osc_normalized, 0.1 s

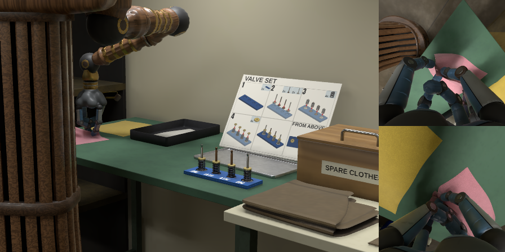R 629 -27 860, 1 0 -100, -77 64 -1, 0, tips 0 35 115, 9 0 178, 0 -7 139, -10 0 178. L 489 93 934, 0 0 -100, 64 77 0, 0, tips 0 9 178, 37 0 179, 0 -11 178, 26 0 114. Base. Camera -1744 -708 1377, 97 11 -20, 12 -99 0

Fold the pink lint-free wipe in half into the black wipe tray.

[0.000, 0.000, 0.000, 0.000, 0.000, 0.000, 1.00, 0.000, -0.002, 0.007, 0.000, 0.000, 0.000, 0.000, 0.000, 0.000, 0.000, 0.000, 0.000, 0.000, 0.000, 0.000, 0.000, 0.000, 0.000, 1.00, 0.000, 0.000, 0.000, 0.000, 0.000, 0.000, 0.000, 0.000, 0.000, 0.000, 0.000, 0.000, 0.000, 0.000, 0.000]
